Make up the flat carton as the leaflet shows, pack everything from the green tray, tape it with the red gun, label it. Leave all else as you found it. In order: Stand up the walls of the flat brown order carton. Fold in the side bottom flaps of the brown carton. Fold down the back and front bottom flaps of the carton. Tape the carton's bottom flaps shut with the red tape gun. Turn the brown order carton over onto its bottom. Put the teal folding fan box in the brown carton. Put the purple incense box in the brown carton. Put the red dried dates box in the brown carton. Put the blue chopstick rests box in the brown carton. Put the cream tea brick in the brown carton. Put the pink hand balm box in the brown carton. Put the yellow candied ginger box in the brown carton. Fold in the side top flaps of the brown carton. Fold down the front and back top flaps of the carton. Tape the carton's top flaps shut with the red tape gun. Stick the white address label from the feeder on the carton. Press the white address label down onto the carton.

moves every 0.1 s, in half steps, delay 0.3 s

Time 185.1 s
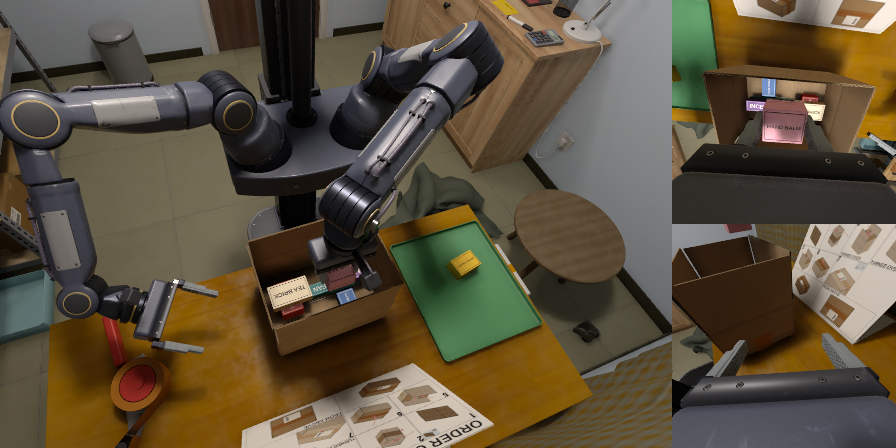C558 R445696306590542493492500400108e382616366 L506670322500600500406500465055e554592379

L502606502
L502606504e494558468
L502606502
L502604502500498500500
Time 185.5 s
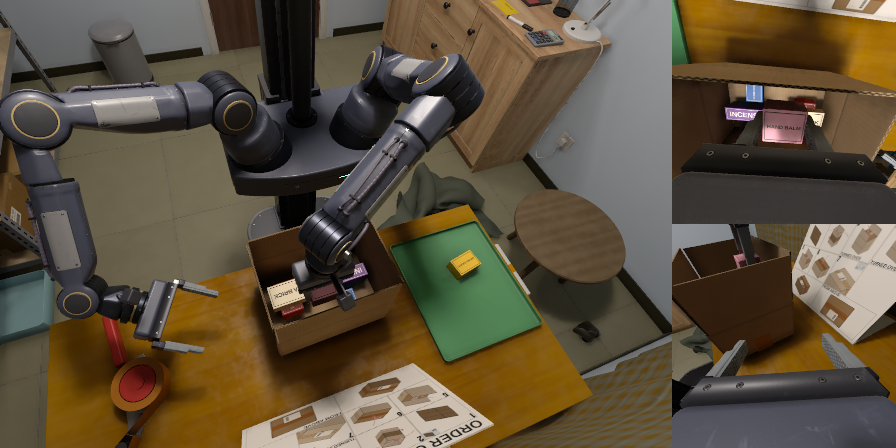C558 R446696306590542493492500400108e382616366 L504690321500600500406500465055e552599374

L502590502
L500574502
L500552502
L502536504
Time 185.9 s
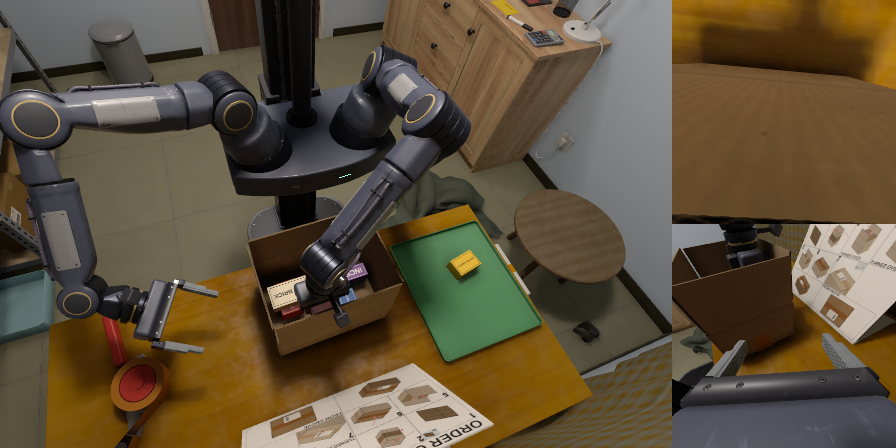C558 R446696306590542493492500400108e382616366 L504714321500600500407500464055e549612368

L502516502
hold
hold
hold
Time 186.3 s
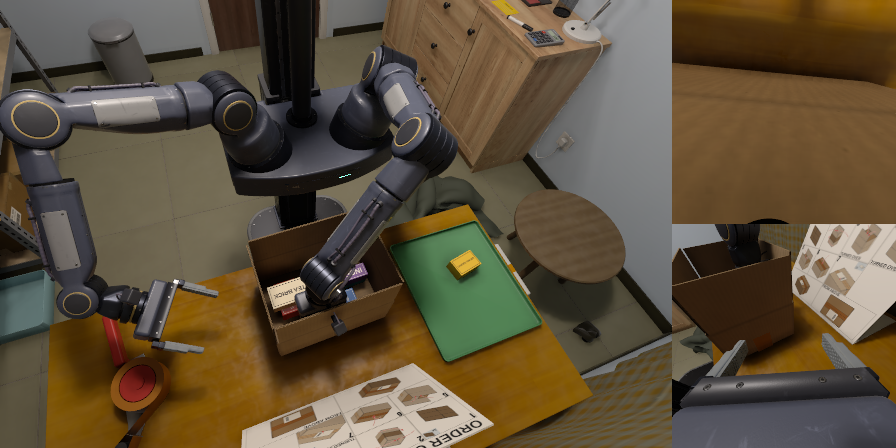C558 R445696306590542493492500400108e382616366 L504728321500600500407501464055e547620365

hold
L502498502
hold
hold
hold
L502498502500500500514
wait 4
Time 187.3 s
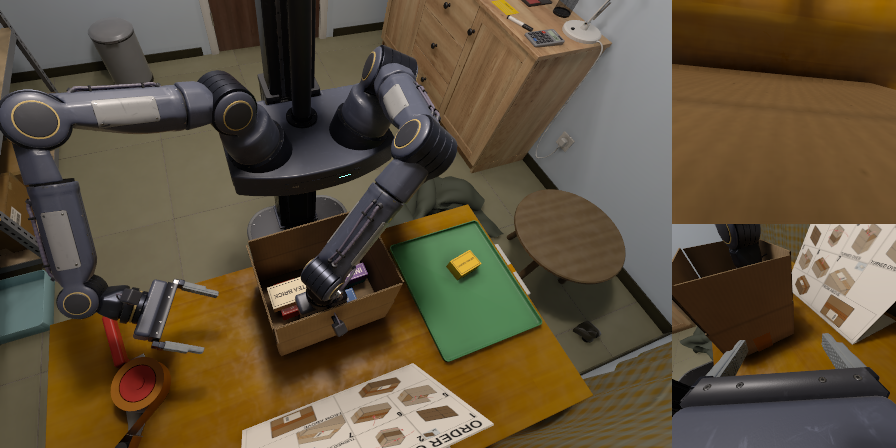C558 R445696306590542493492500400108e382616366 L504728321500600500407500464055e547620365

hold
L500472502
L500428502e517458515
L500396504e521442521
L502390504
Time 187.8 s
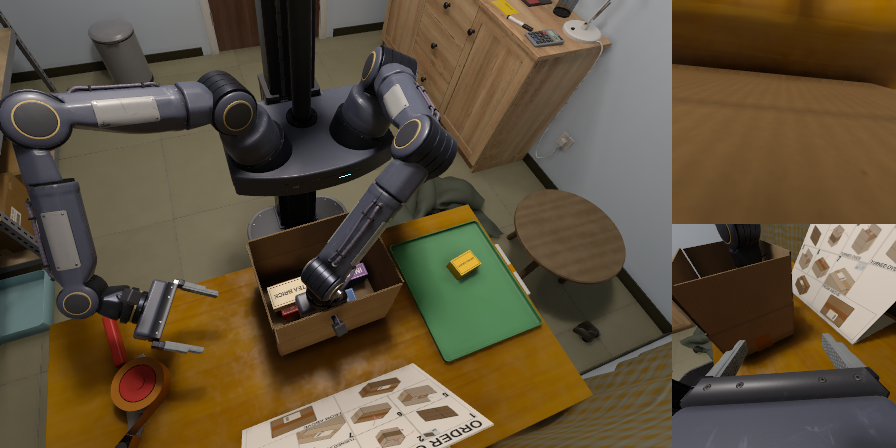C558 R445696306590542493492500400108e382616366 L504727321500600500407501464069e547619365

L502388502
L500390502
L500388502
L500390504e509456528
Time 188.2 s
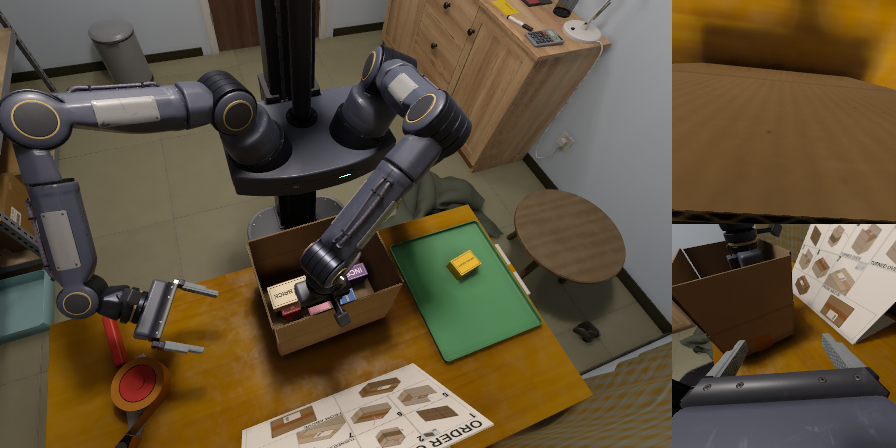C558 R446696306590542493492500400108e382616366 L504705321500600500407500464069e551605371

L516398509e520460529
L541408516500498500500
L567436525
L588474535500498500500
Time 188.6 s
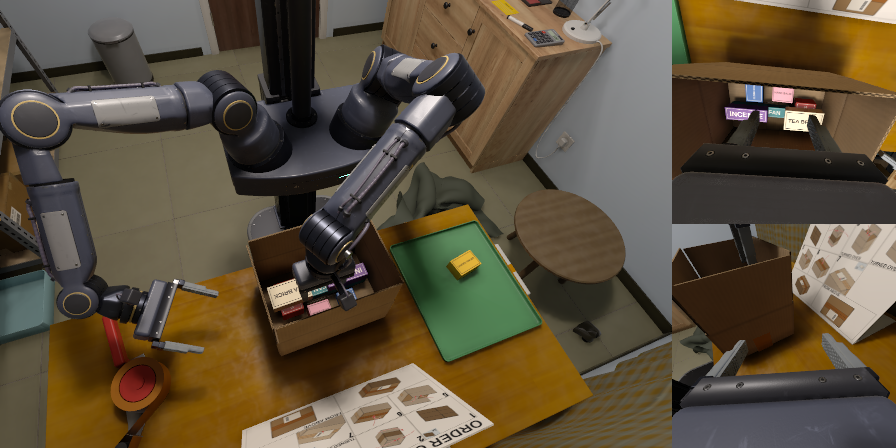C558 R445696306590542493492500400108e382616366 L504681321500600500407500464069e554594378

L600496539500496500500
L608504540500494500500e569480549
L604506539e565486549
L602506539500496500500e557486549
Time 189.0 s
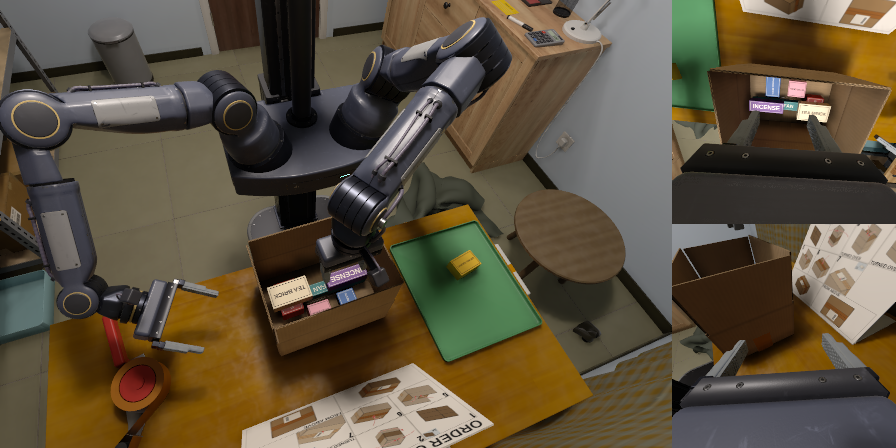C558 R446696306590542493492500400108e382616366 L517670326500600500407500463069e563587385

L604508541502496500500
L602514539502496500500
L600526537500494500500
L598536537
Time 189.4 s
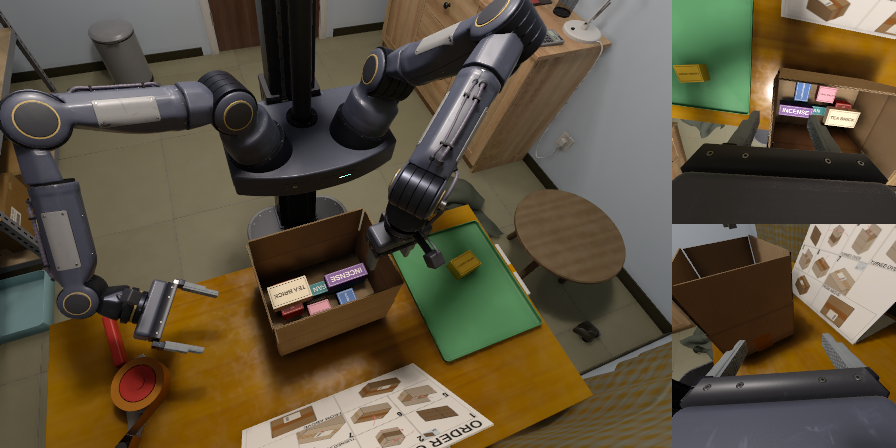C558 R446696306590542493492500400108e382617366 L540672334500600499409500459069e577582397

L596546537500496500500
L590554533500496500500e539518522
L588558533500496498500e539522516
L588560533500494498500
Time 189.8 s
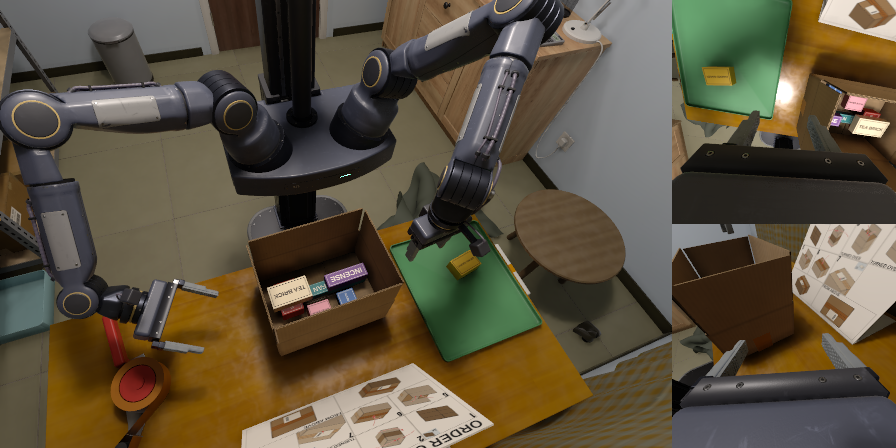C558 R445696306590542493492500400108e382617366 L565678343500600500410500456069e588581409

L586558532500494500500
L586560534500496500500
L584558534500496500500
L578552530
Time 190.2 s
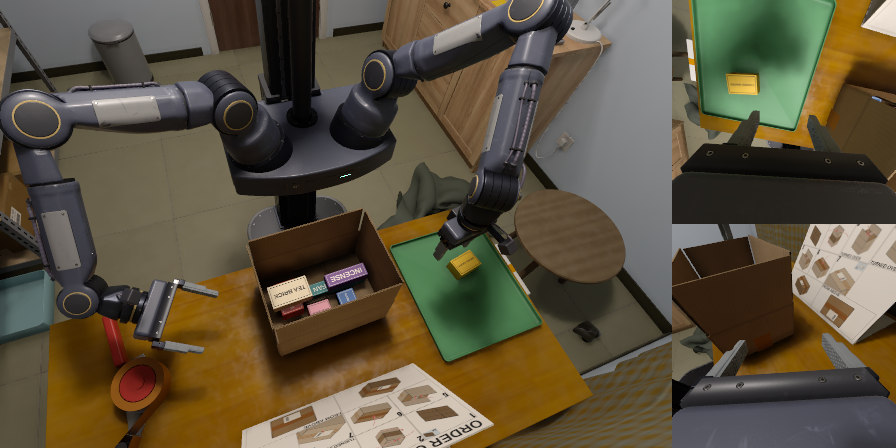C558 R446696306590542493492500400108e382617366 L584691350500600500412500453069e596586412

L559540521500498500500
L535524514
L514508507498498498500
hold
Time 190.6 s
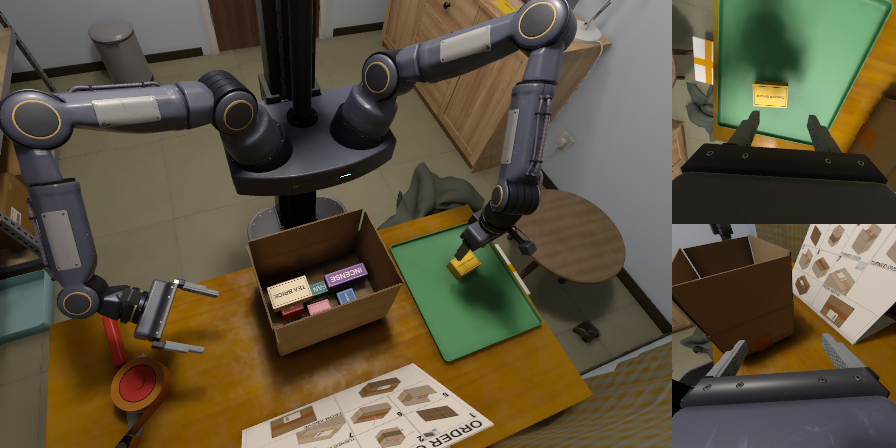C558 R446696306590542493492500400108e382617366 L602704356500600500413500451069e603593414

hold
hold
hold
hold
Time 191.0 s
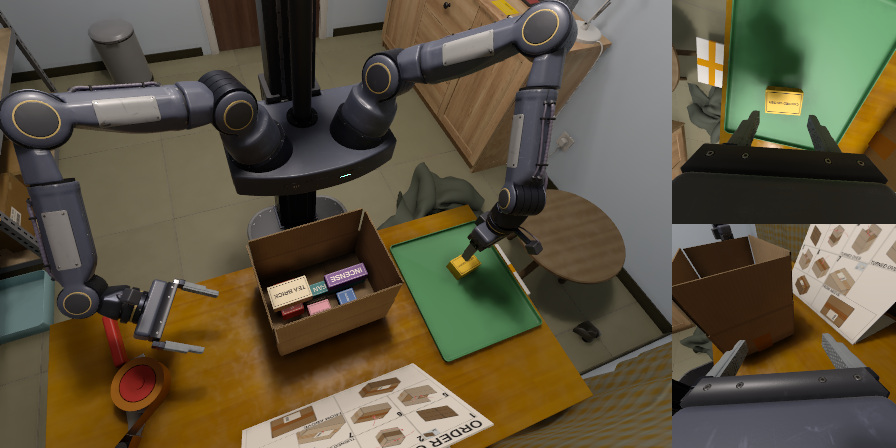C558 R446696306590542493492500400108e382617366 L605706358500600500414500450069e604593414

L500500500
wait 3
L498516502500500500530
L498532502e511524487
L500538502
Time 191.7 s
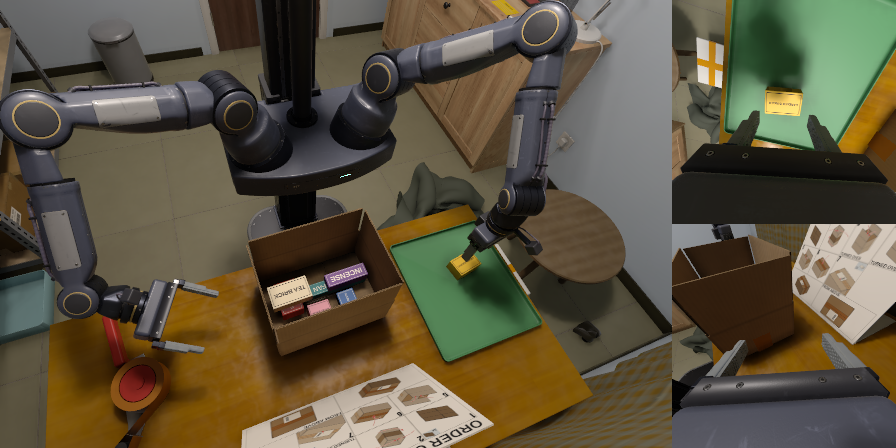C558 R446696306590542493492500400108e382617366 L605706357500600500414500450069e604593414

L500538502
L500538502
L500536502
L498538502
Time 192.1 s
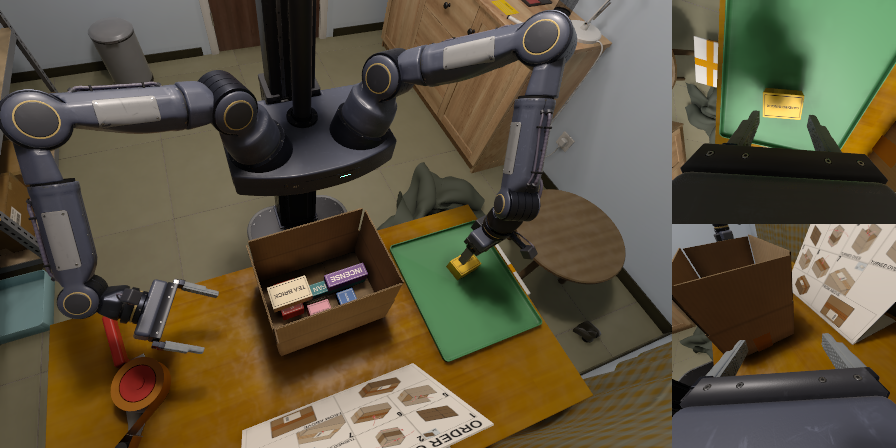C558 R446696306590542493492500400108e382617366 L605713357500600500414500450076e606598411

L500540500
L500542500
L500540502
L500524502
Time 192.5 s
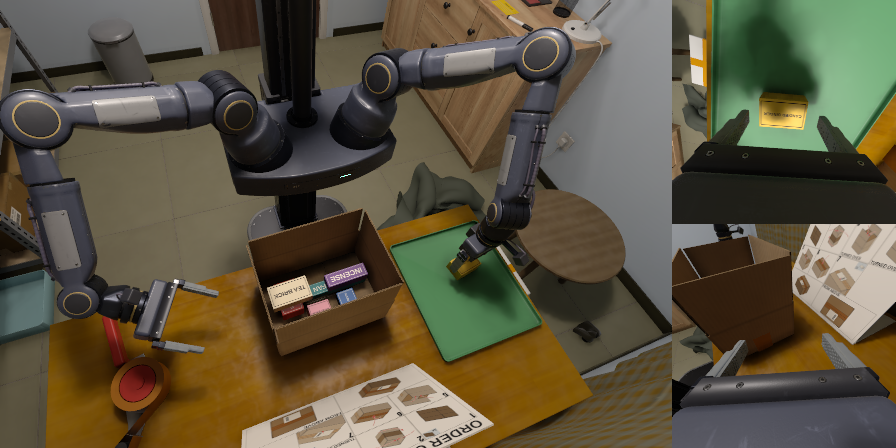C558 R446696306590542493492500400108e382617366 L604722357500600500414500450099e607604407

hold
hold
L500500502500500500497
L500500502
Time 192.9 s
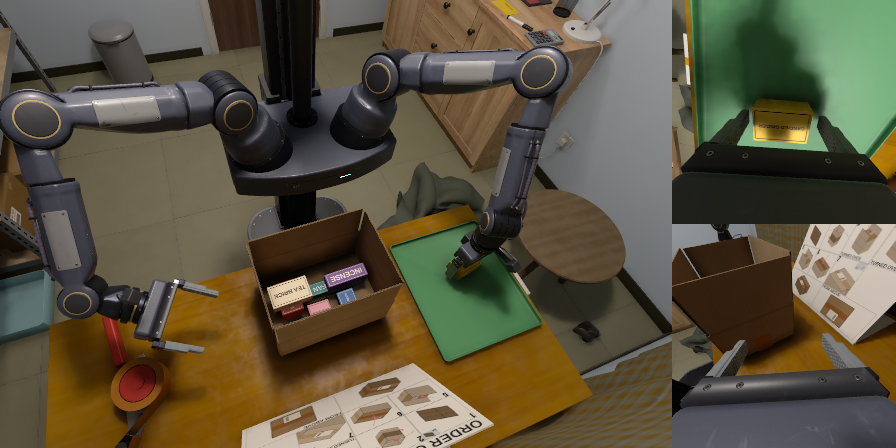C558 R446696306590542493492500400108e382617366 L604729357500600500414500450099e607607405

hold
hold
hold
L500498502500500500497
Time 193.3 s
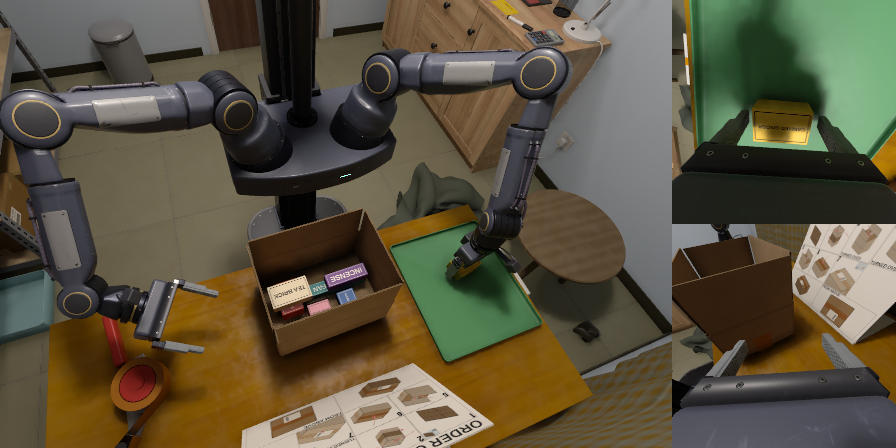C558 R446696306590542493492500400108e382617366 L604729357500600500414500450099e607608404

hold
L500498502500500500497
hold
L500500502500500500497
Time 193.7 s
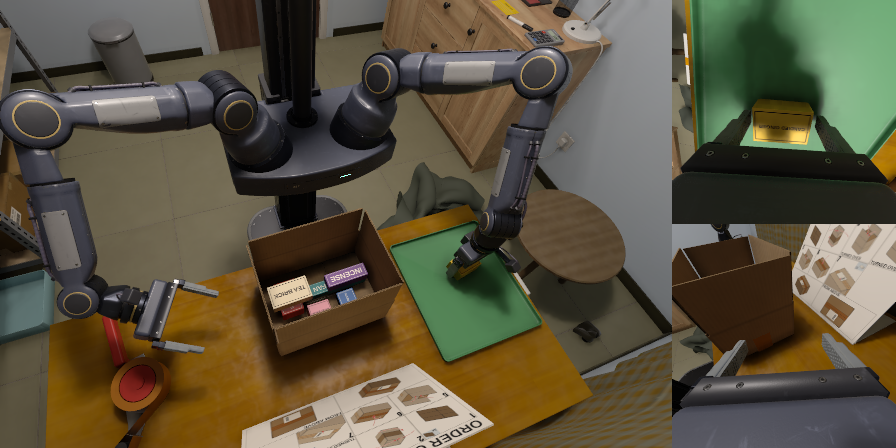C558 R446696306590542493492500400108e382617366 L604729357500600500414500450093e607607404

hold
L500500502500500500497
hold
L500498502500500500497
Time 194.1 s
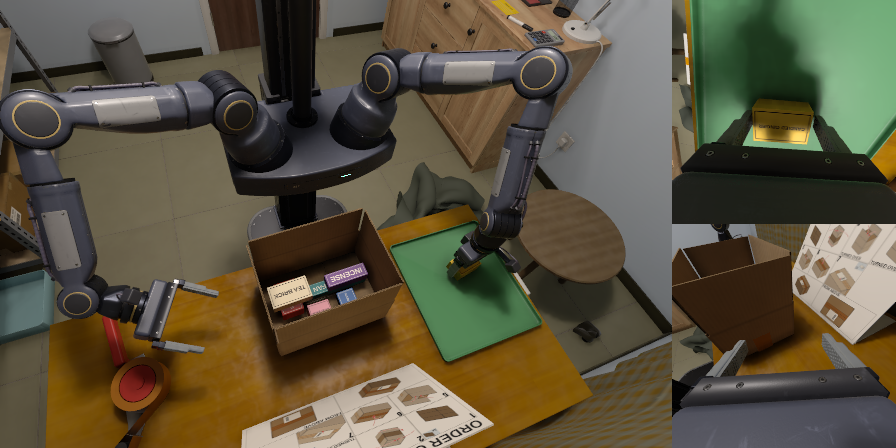C558 R446696306590542493492500400108e382617366 L604729357500600500414500450087e607607404

hold
L500498502498500500497
hold
L500500502500500500497
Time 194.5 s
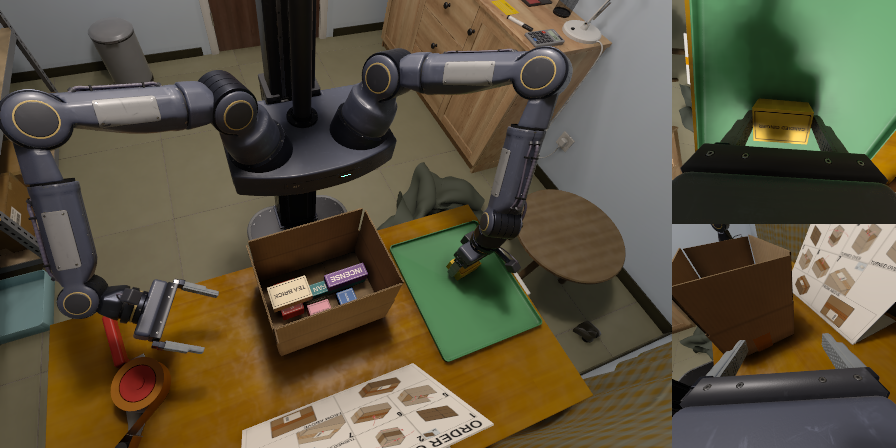C558 R446696306590542493492500400108e382617366 L604729357500600500414500450081e607607404

hold
L500500502500500500497
hold
L500500502500500500497
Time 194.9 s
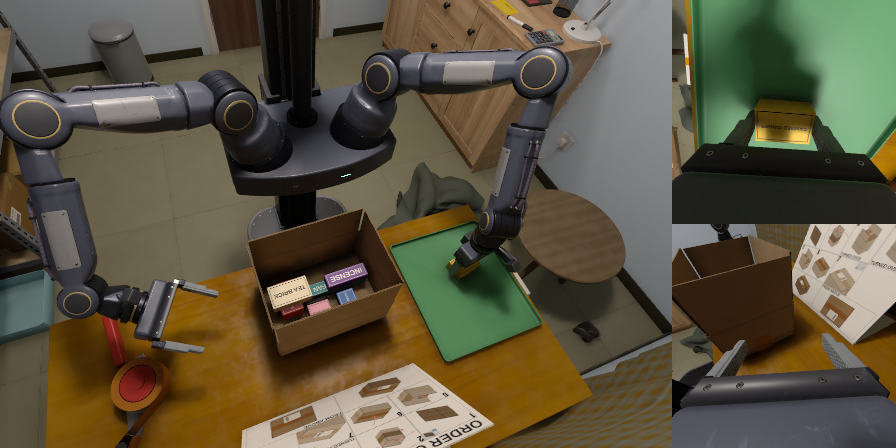C558 R446696306590542493492500400108e382617366 L604729357500600500414500450075e607607404

L500492502
L500452500500500500497
L496410498e492446538
L478392495
L462402492500502502500
L441416483500504502497
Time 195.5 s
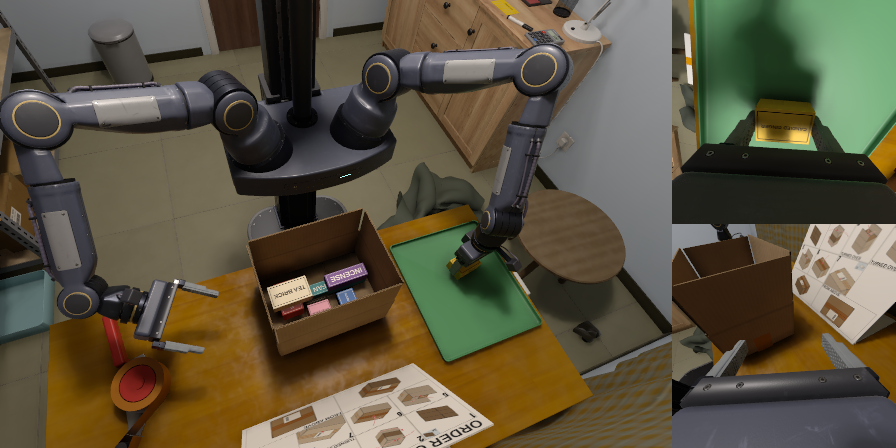C558 R446696306590542493492500400108e382617366 L604722357500600500414500450074e606601409

L427426478500506500500
L421430476
L417430476500504500500
L419432476500506500500
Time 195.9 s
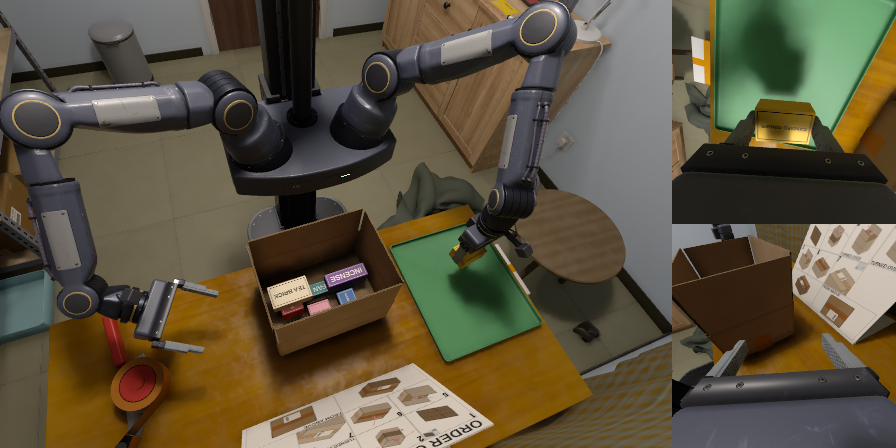C558 R446696306590542493492500400108e382617366 L594701354500600500413500451074e599589412

L419432476500506500500
L419432476500504500500e471484489
L417434476500504502500
L417440474500506502500
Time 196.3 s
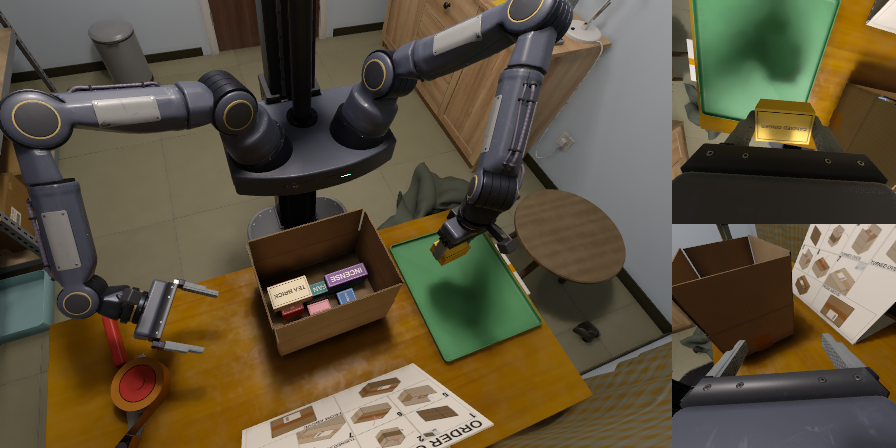C558 R446696306590542493492500400108e382617366 L576686348501600500411500455074e590582411

L412448473500506500500
L404458473500506500500
L400468471
L398478469500504500500
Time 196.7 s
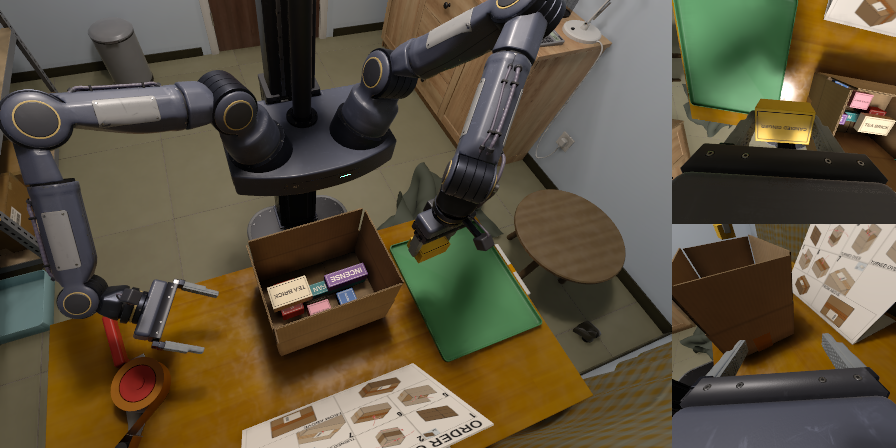C558 R446696306590542493492500400108e382617366 L557673342500600500409500458074e583579407

L402492471500506500500e455520444
L408520473
L425550480498504502500
L455578488
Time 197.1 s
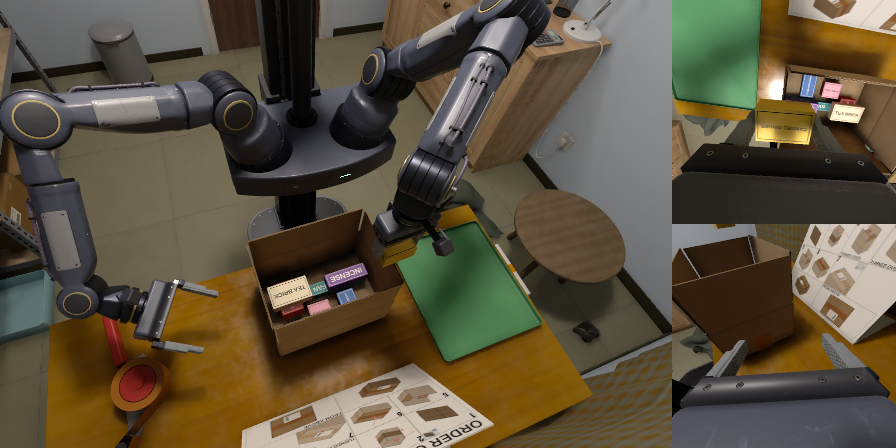C558 R445696306590542493492500400108e382617366 L535667335501600500408501462074e573581396

L486596497
L500608502
L502610504500500500500e496552458
L502608502e494556458
